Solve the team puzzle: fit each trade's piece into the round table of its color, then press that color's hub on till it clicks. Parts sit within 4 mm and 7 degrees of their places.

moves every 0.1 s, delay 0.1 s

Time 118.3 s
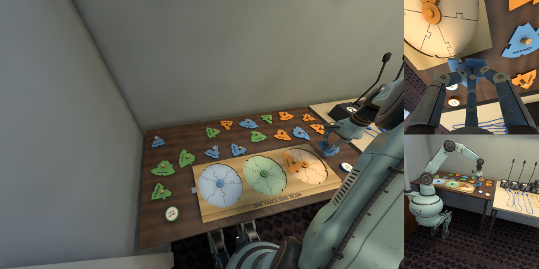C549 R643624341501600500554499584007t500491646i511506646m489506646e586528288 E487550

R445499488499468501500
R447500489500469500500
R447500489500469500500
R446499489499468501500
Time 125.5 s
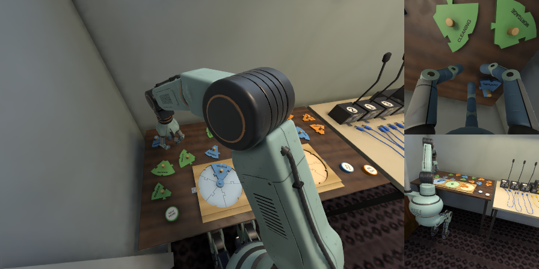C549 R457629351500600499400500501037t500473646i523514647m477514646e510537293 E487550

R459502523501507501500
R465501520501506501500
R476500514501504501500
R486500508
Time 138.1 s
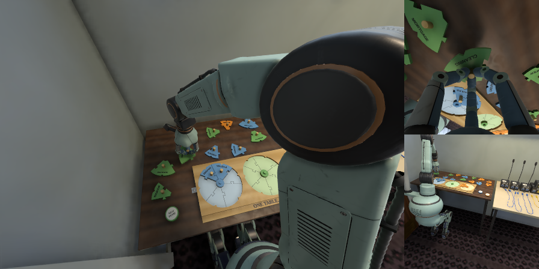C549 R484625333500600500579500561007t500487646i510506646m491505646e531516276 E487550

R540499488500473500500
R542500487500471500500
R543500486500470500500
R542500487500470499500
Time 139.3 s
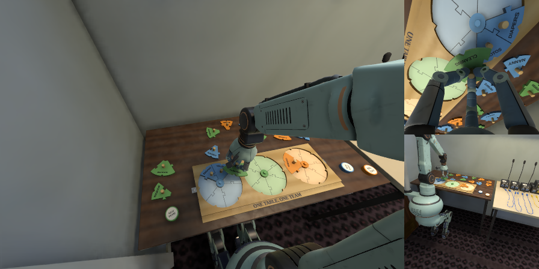C549 R538624316499600501463499593007t500487646i510506646m491505646e548506250 E487550

R544500487500469498500
R543500487499470499500
R543500487500470499500
R542500487500470499500
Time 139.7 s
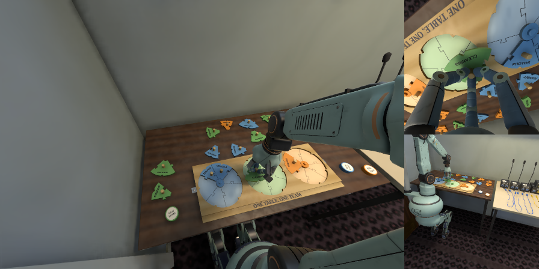C549 R559624310499600500423499563007t500487646i510506646m491505646e545505245 E487550

R538500488500473498500
R532501490499478498500
R522503493499485499500
R513507497500491499500
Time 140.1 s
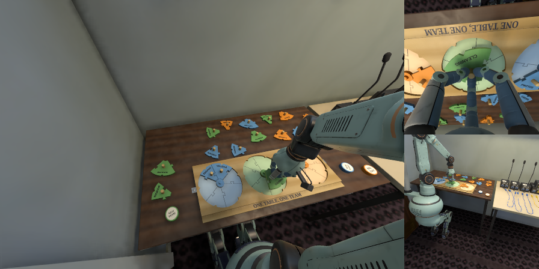C549 R574625305500600500405500532007t500487646i510506646m491505646e544505247 E487550

R506513499500495499500
R502517500
R501515500
R500509500
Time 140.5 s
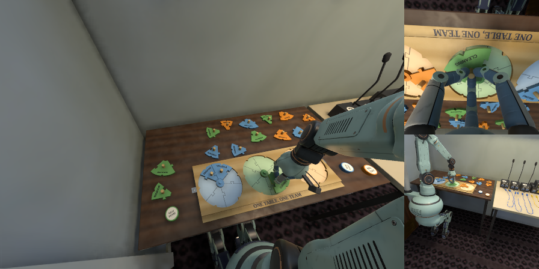C549 R576630304500600500403500525007t500487646i510506646m491505646e545506251 E487550

hold
R500501500
hold
hold
Ri481487487m519490487
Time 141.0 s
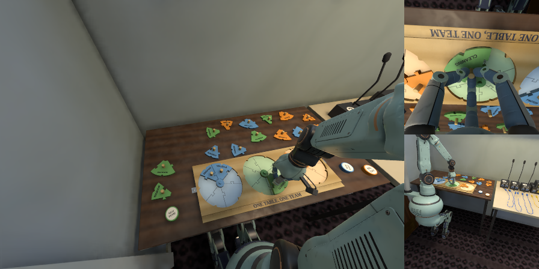C549 R576632304500600500403500525007t500487646i510506646m491505646e546506253 E487550

R500501500500501500500
R499502500499501500500
R499503500
R500504500
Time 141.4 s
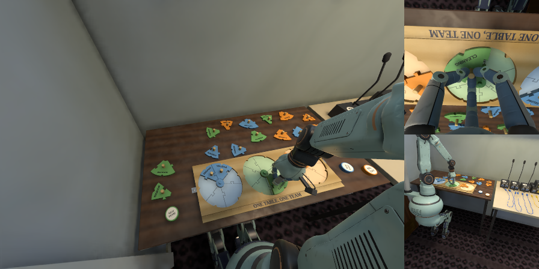C549 R576633304500600499404500526007t500487646i510506646m492505646e546506253 E487550

R500505500
R500505500
R500505500
R500504500
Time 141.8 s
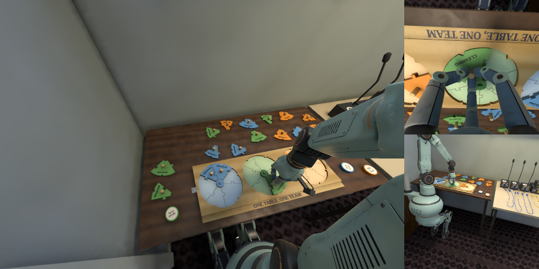C549 R576635304500600499404500526007t500487646i510506646m492505646e547506255 E487550

R500503500
hold
hold
R500500500
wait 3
Rt500510495i488492493m512493493
R500501500t500502499i498499499m502499499
Rt500498500i501501500m499501500
Rt500497500i503502500m497502500
hold
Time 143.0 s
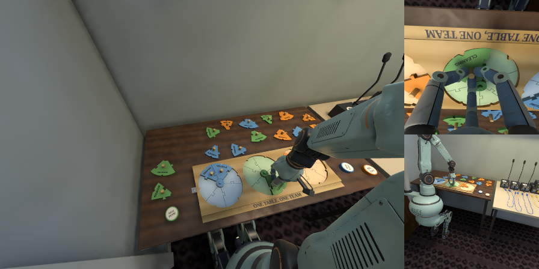C549 R576636304500600499404500526011t500486646i512507647m490506647e548507256 E487550

hold
Rm497501500
hold
hold
R501500500
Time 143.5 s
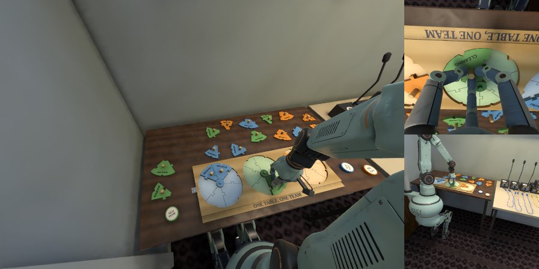C549 R576636304500600499404500526015t500484646i514508647m487508647e548507256 E487550

hold
R500499500t500490500i508505500m491505500
R500495500t500489500i510505500m490505500
R500490500i508505500
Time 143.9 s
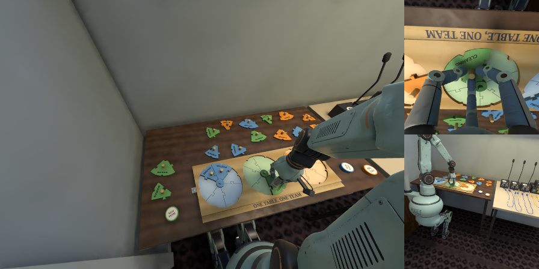C549 R576635304500600499404500526024t500479646i517510647m483510647e548507256 E487550

R500484500
R501482502
R503485507500502501500
R508492516500504501500
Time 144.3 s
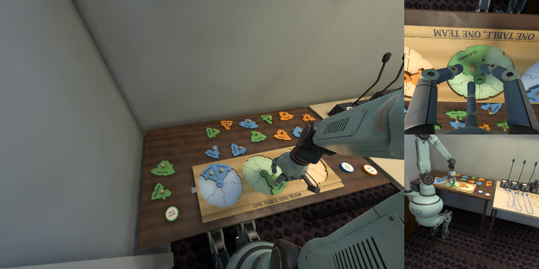C549 R576629305500600499404500527037t500473646i523514647m477513647e546506251 E487550

R514498527500505500500
R519501537500507500500
R522502542500509500500
R522502543500509500500
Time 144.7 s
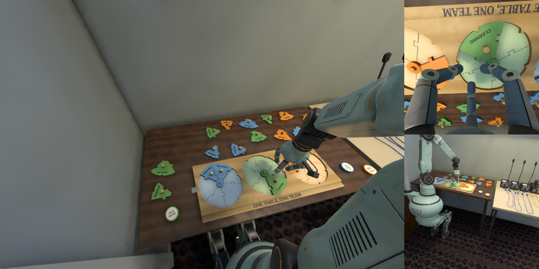C549 R583628318499600499407500536038t500473646i523514647m476513647e549507260 E487550

R522502544501509499500
R523503545501509499500
R523503545501509500500
R523502544501508500500
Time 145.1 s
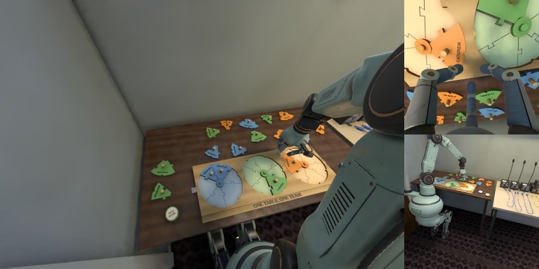C549 R593629337500600499412500548038t500473646i523514647m476513647e557513275 E487550

R523502545501509499500
R523502545501509499500
R522502545501509500500
R521502543501508500500
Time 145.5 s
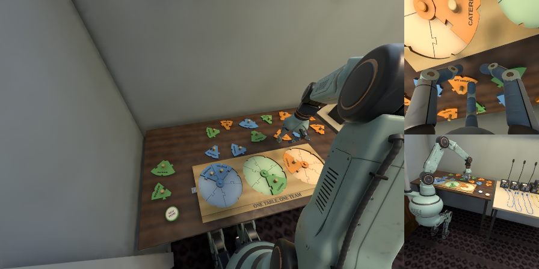C549 R604629359500600499421500561038t500473646i523514647m476513647e567525293 E487550

R519502537501507500500
R515502529501506500500
R510501519501504500500
R505501510501502499500
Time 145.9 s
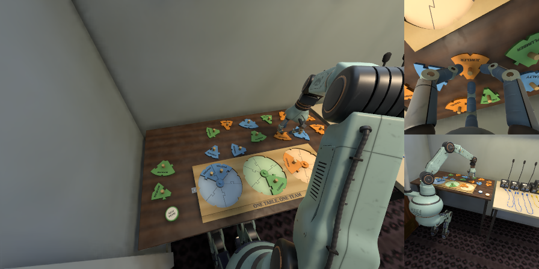C549 R610630372499600499426500567038t500473646i523514647m476513647e573535301 E487550

R502500504
hold
R500500500500500500500
R500500500
hold
R500501500t500504500i496497500m505498500
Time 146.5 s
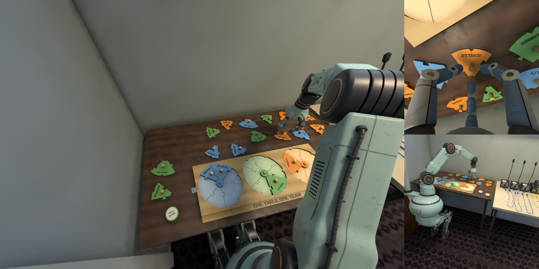C549 R611630373500600500427500568038t500473646i523514647m476513647e573535302 E487550

R500503500
R501506501t500504500i496497500
R501509501t500504500i495497500m505497500
R500512500t500504500i495498500m504497500
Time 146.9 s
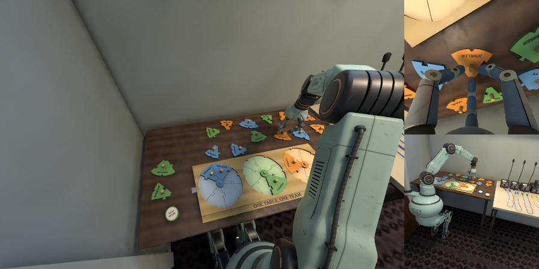C549 R611633373500600500427500568027t500478646i519510647m481511647e574536303 E487550

R500512500t500504500i495497500m504497500
R500511500t500504501i495497500m505497500
R500508500t500504501i495497500m505497500
R500504500t500505500i495497500m505497500
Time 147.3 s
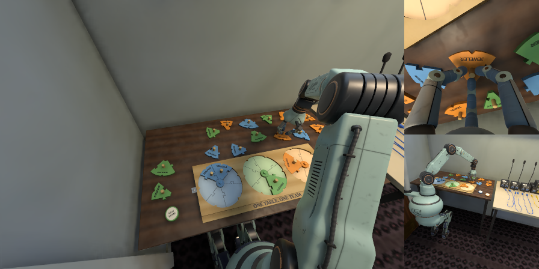C549 R611637373500600500427500568015t500483647i513507647m487507647e574538304 E487550

Rt500506500i495497500m505497500
Rt500506500i495497500m505497500
Rt500503498i496498497m504498497
Rt500509495i488493492m512493492
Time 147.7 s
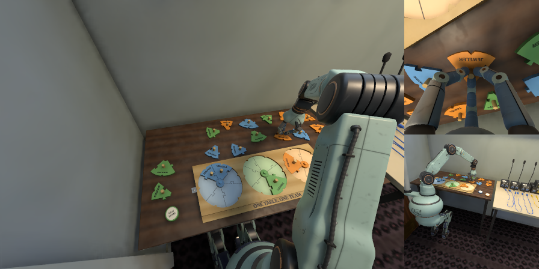C549 R611637373500600500427500568009t500486648i510506648m489506648e574538304 E487550

Rt500514491i481489486m519489486
Rt500516491i479488486m521489486
R500498500
R500492500m520489487
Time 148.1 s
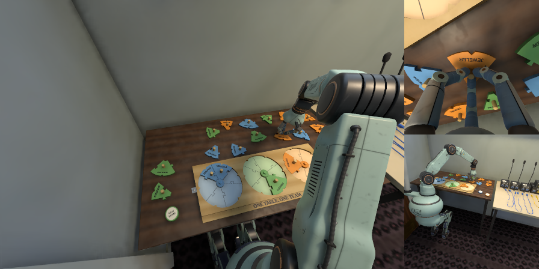C549 R611637373500600500427500568007t500487646i509506646m490506646e574538304 E487550

R500485500
R500476500
R500473498
R501477492500498500500
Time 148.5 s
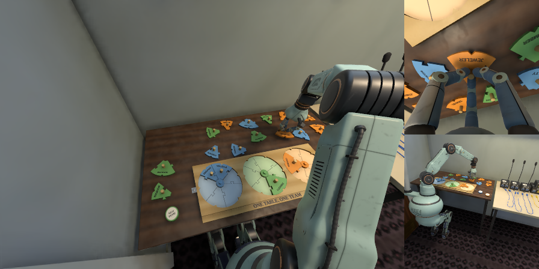C549 R611628373500600500427500568007t500487646i509506646m490506646e573535301 E487550

R503486484500496500500
R505494472500494500500
R506498462499491500500
R507499457499489500500
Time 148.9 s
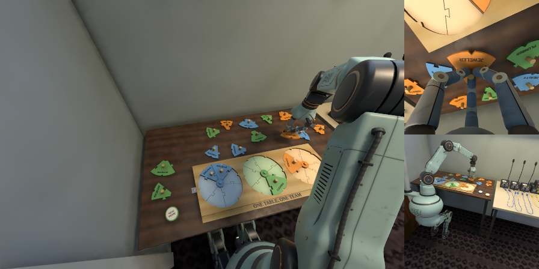C549 R613625364500600500422500562007t500487646i509506646m490506646e572530296 E487550

R508500456500489500500
R508500453500489500500
R507500454499489500500
R508500454499489500500
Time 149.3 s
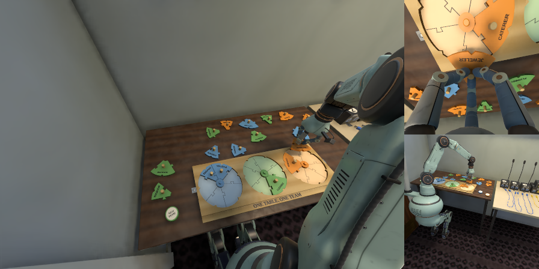C549 R616625344500600501412500548007t500487646i509506646m490506646e569521286 E487550

R508500455499489500500
R508499455499489500500
R507499458499490500500
R506500463500491500500
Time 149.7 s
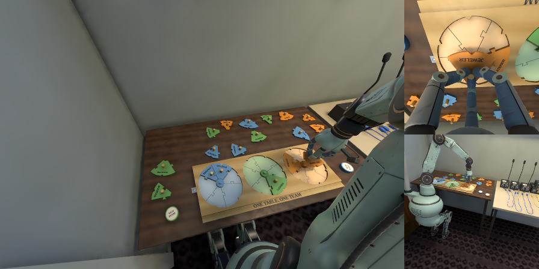C549 R619625325500600500406500533007t500487646i509506646m490505646e567515276 E487550

R505502469499493500500
R503504479499495499500
R502509489
R501514495500499500500
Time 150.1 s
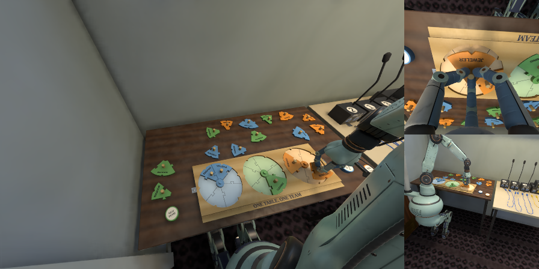C549 R621626313500600500403500524007t500487646i509506646m490505646e565512271 E487550

R500517499
R500513501
R500508501
hold
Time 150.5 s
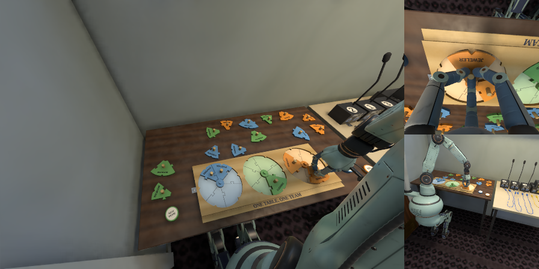C549 R621632312500600500403500524007t500487646i509506646m490505646e567514273 E487550

R500501499
hold
R500500500
R500500501499499500500
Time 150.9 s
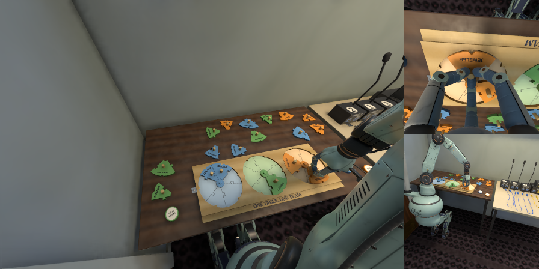C549 R621632312500600500403500524007t500487646i509506646m490505646e568514273 E487550

R500500501499498500500
R500501500499497500500
R500503500
R500505500
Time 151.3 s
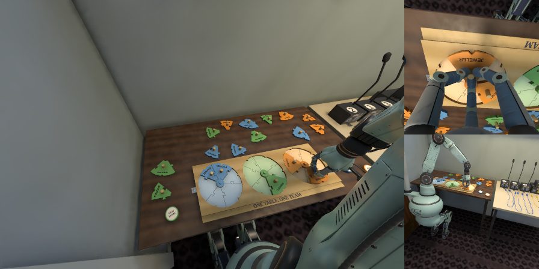C549 R621633312500600499402500521007t500487646i509506646m490505646e568514274 E487550

R500505500
R500505500
R500505500
R500504500i481488486m519489487
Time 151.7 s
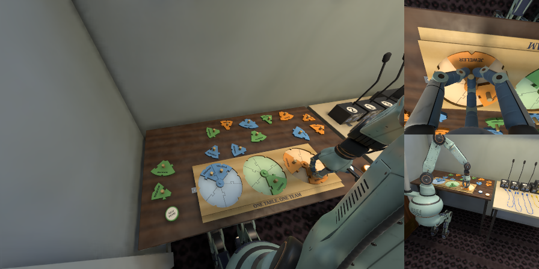C549 R622635312500600499402500521007t500487646i509506646m490505646e569515275 E487550

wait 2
R500501500t500513493i484489489m517490489
Rt500506497i493495496m507496496
Rt500499500i501500500m499500500
Rt500497500i502502500m498501500
Rt500497500i503502500m497502500
Ri502501500m498501500
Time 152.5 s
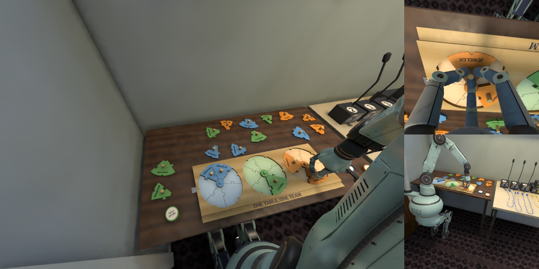C549 R622636313500600499402500521011t500485647i511506647m489506647e569515275 E487550

R500500500
Ri502501500m499501500
hold
Rm499501500
hold
Rt500497500i503502500m496502500
R500497500t500489500i509505500m491506500
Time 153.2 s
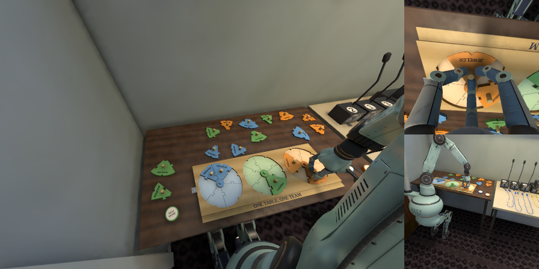C549 R621636312500600499402500521017t500483646i514508647m486508646e569515275 E487550

R500493500t500490500i509505500m491505500
R500487500
R500482500
R501483505
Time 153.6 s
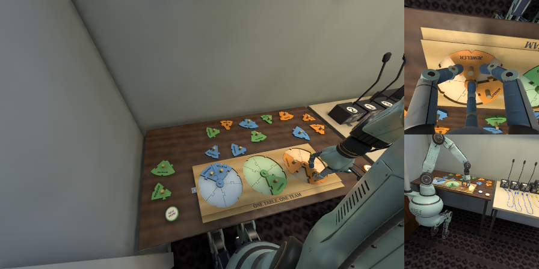C549 R621632312500600499402500521037t500473647i523513647m477513646e568514274 E487550

R502488511500501500500
R505495522500502500500
R508500534500503500500
R510503542500504500500
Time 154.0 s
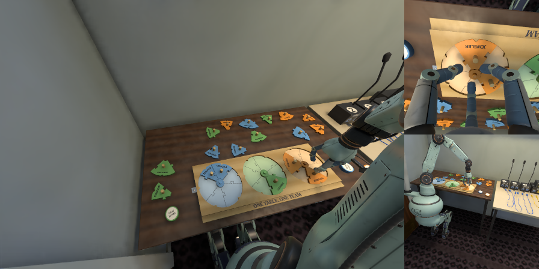C549 R623627320500600499403500523038t500473646i523514647m477513647e568514274 E487550

R511503545501505500500
R511502545501505500500
R511502546501504500500
R511503547501504500500
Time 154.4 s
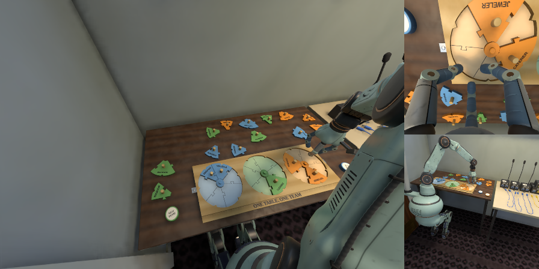C549 R628628339500600499404500529038t500473646i523514647m476513647e575521285 E487550

R510503546501505500500
R510503546501505500500
R511503545501504500500
R510502541501504500500
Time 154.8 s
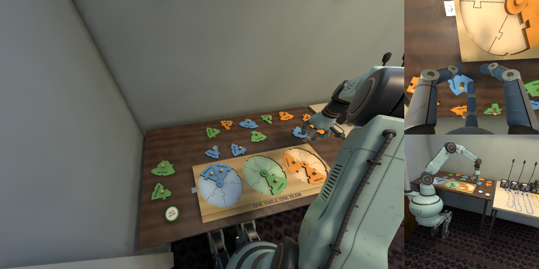C549 R632629359500600499407500536038t500473646i523514647m476513647e581532296 E487550

R508502535501504500500
R506501526
R504501515501501499500
R502500507
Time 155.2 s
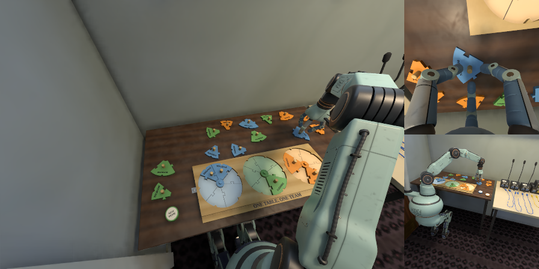C549 R636630373500600499408500540038t500473646i523514647m476513647e587546305 E487550

hold
hold
hold
R501502500t500505500i496498500m504498500
R501505500
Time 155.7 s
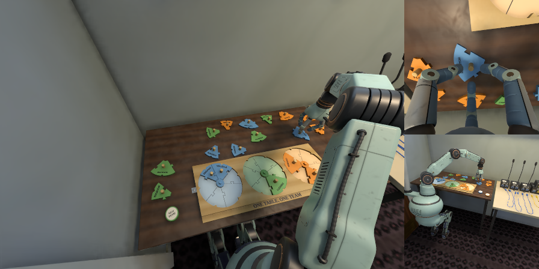C549 R636630374500600500409500540038t500473646i523514647m476513647e587546305 E487550

R501509500t500505500i496497500m504498500
R500512500t500505500i496497500m504498500
R500513500t500505500i496497500m504498500
R500512500t500505500i496498500m504498500
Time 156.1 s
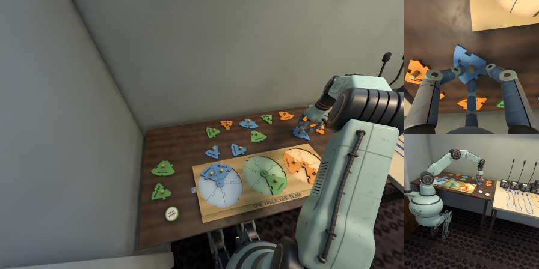C549 R636634374500600500408500540027t500479647i519511647m481511647e588547306 E487550

R500508500t500505500i495498500m504497500
R500504500t500505500i495498500m504497500
R500502500t500505500i495497500m504497500
Rt500505500i495497500m505498500
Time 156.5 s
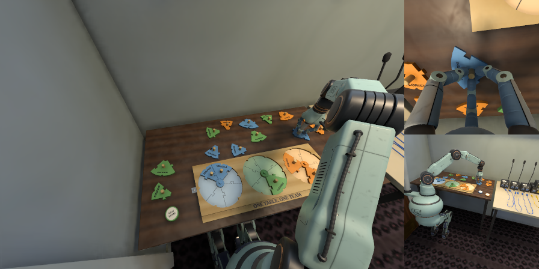C549 R636637374500600500408500540014t500486647i513508647m486508647e588549307 E487550

Rt500505500i495497500m505498500
Rt500502499i496498498m504498498
Rt500508495i489493493m511493493
Rt500514491i482489487m518489487
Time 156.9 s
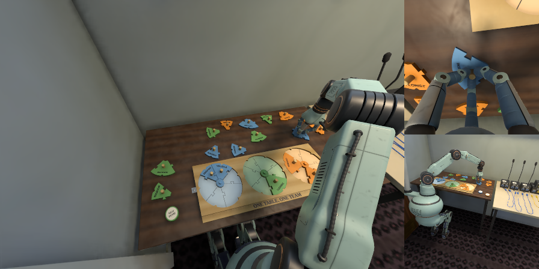C549 R636637374500600500408500540009t500489647i511507647m488507647e588549307 E487550

R500499500t500516491i480489486m520489487
R500494500
R500487500
R500478500
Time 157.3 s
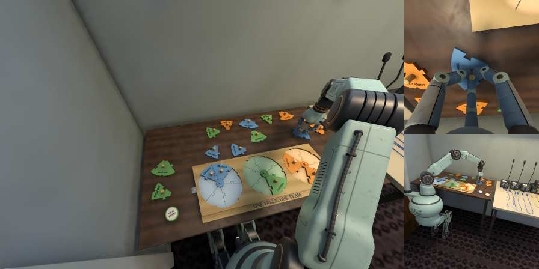C549 R636636374500600500408500540007t500490646i510506646m489506646e588548306 E487550

R499472499500501500500t500514492m519489487
R495475496500504501500
R488482493500509501500
R475492487500517500500
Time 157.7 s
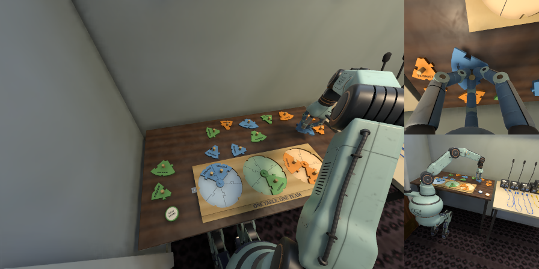C549 R635625373500600500410500544007t500490646i510506646m489506646e586544304 E487550

R464497481500524500500
R457499476499529500500
R455500475499531500500
R455500474500532501500
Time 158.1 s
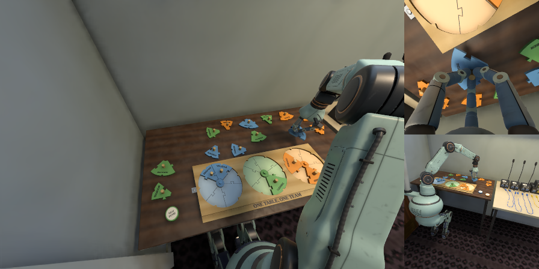C549 R619624364501600500433500574007t500490646i510506646m489506646e576532297 E487550

R454500474500532501500
R453500474499532501500
R454499474499532501500
R454499474500532501500
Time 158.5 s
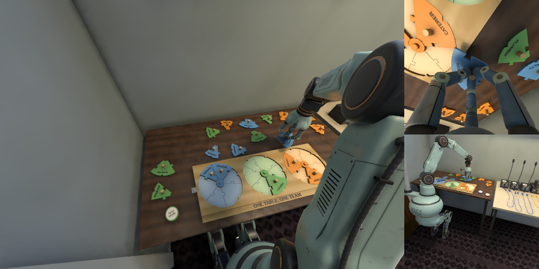C549 R599624353500600500474500597007t500490646i510506646m489506646e564521287 E487550

R454500474500532501500
R455500475499531501500
R454500475499532501500
R454499474499532501500
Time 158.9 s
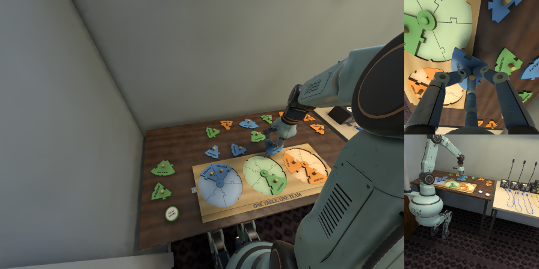C549 R579624341500600500522500598007t500490646i510506646m489506646e555513276 E487550

R455499474500532501500
R455500475500532501500
R454500475499532501500
R454500475499532501500
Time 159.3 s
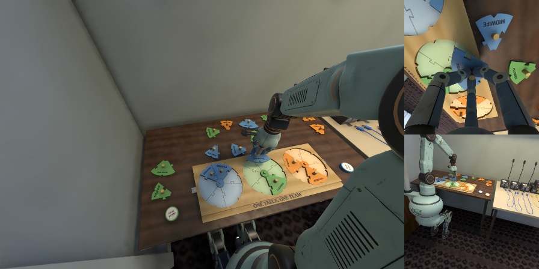C549 R559624330501600500564499577007t500490646i510506646m489506646e548509264 E487550

R454500474500532501500
R454499474500532501500
R453499474499532501500
R453500475499532501500
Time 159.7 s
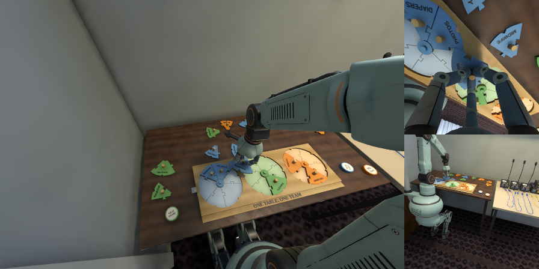C549 R537624317501600500594499533007t500490646i510506646m489506646e548506252 E487550

R454500475500532501500
R454500475500532501500
R454500475499531501500
R459500478499528501500
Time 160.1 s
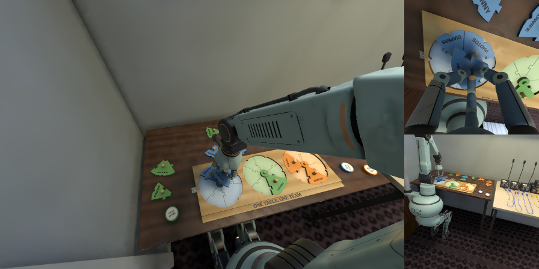C549 R520624308501600501600499492007t500490646i510506646m489506646e550505249 E487550

R465500481499525501500
R476503487500517501500
R486507493500510501500
R493513497
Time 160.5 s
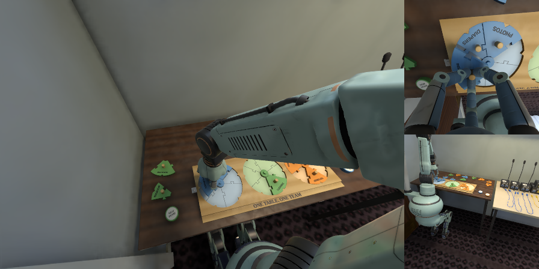C549 R506626300501600501592500461007t500490646i510506646m489506646e550506252 E487550

R498517500
R500515500
R500510500
hold
